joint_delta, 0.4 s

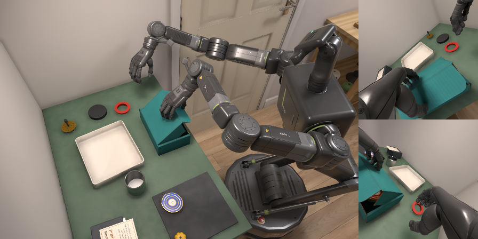R joints 93 28 -40 42 83 -83 -36, 700 -252 962, 0 19 -98, 69 71 14, 49, tips 15 15 124, 21 78 125, 4 79 125, -13 80 121, -28 82 109. L joints 116 -1 -94 75 70 -94 96, 571 -68 947, -1 0 -100, -93 -37 1, 71, tips 15 -8 124, 21 -94 125, 4 -94 125, -13 -85 122, -27 -80 111. Torso joints 178. Base. Camera 607 674 1817, -5 -62 -78, -100 5 2

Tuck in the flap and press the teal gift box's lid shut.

R500499500498500501499501t500499500i500500500m500500500r500500500l500500500 L495492469561404481565489t501495501i500508500m500505500r500500500l500493498 B500500500
